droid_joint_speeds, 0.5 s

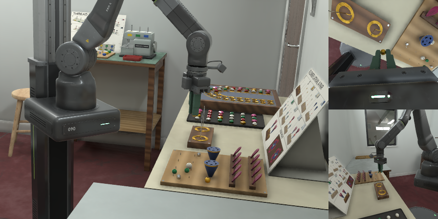R joints -41 36 97 -1 47 -36, 437 241 120, 0 -1 -100, 98 -22 1, 14. Torso joints 462. Base. Camera 1569 -739 538, -77 58 -27, 59 81 6

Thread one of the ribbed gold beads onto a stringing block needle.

[-0.56, -0.02, -0.10, -0.01, 0.11, 1.52, 1.00, 0.000, 0.000, 0.000, 0.000]
